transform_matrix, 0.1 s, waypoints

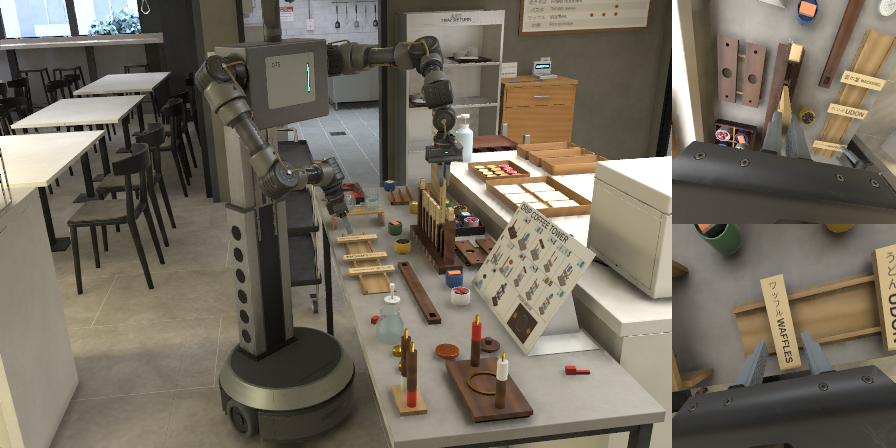R 263 122 63, 21 26 -94, 79 -61 0, 48. L 611 210 278, 0 0 -100, -62 -78 0, 8. Base. Camera 1722 -1397 855, -66 66 -35, 71 70 -3
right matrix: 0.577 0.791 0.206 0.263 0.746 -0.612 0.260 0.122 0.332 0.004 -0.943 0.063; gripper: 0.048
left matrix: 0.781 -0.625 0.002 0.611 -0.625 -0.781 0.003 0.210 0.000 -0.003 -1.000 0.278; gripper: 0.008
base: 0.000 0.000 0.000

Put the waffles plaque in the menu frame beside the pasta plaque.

right matrix: 0.574 0.792 0.208 0.266 0.744 -0.610 0.271 0.125 0.342 0.000 -0.940 0.043
left matrix: 0.782 -0.623 0.000 0.611 -0.623 -0.782 0.009 0.210 -0.005 -0.007 -1.000 0.248; gripper: 0.000
